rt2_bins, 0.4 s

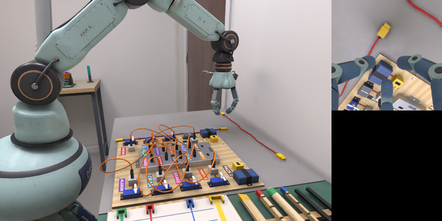R 562 86 98, 0 0 -100, 10 -100 0, 34, tips 0 -26 146, 21 12 146, -21 13 146. Base. Camera 227 -670 367, 15 94 -31, 99 -17 -4

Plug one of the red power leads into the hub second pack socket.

0 150 149 97 128 128 118 188 128 128 128 128 128 128 128 128 128 128 128 128
